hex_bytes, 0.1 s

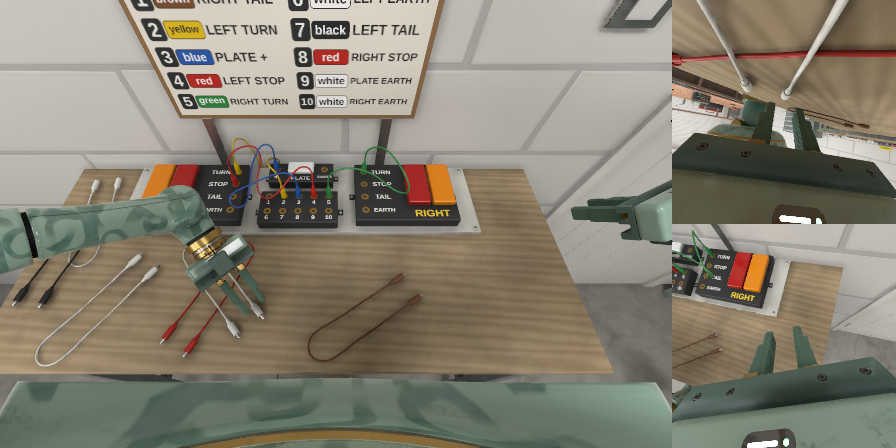R 404 393 280, -25 79 56, 91 -1 41, 26. L -161 566 187, 54 60 -59, 74 0 68, 26. Base. Head 0 57. Camera 604, 0 84 54, 100 0 0

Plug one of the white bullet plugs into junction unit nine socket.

800800800800800800C458447F483A7FD80A802C47800800800800800
